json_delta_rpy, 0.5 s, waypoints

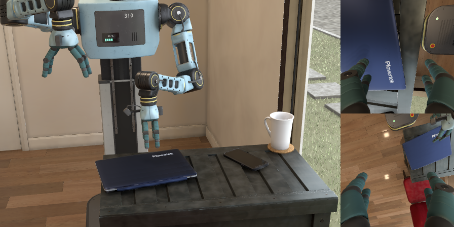R 543 -192 377, 0 0 -100, 26 97 0, 112, tips 19 -66 131, 19 66 131, -19 66 131, -19 -66 131. L 433 73 72, 13 1 -99, -99 3 -12, 108, tips 19 61 131, 19 -63 131, -19 -63 131, -19 61 131. Camera 1967 -73 752, -93 13 -35, 15 99 -2

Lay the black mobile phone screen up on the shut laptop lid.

{"right": {"position": {"x": 0.7, "y": 1.1, "z": -0.4}, "rotation": {"roll": -0.1, "pitch": 0.1, "yaw": 0.0}}, "left": {"position": {"x": 51.4, "y": 190.4, "z": 13.3}, "rotation": {"roll": 0.6, "pitch": 4.2, "yaw": -34.7}, "thumb": {"thumb_x": 0.0, "thumb_y": 0.6, "thumb_z": -0.2}, "index": {"index_x": 0.0, "index_y": 0.5, "index_z": 0.0}, "middle": {"middle_x": 0.0, "middle_y": 0.4, "middle_z": 0.0}, "ring": {"ring_x": 0.0, "ring_y": 0.6, "ring_z": -0.2}}}
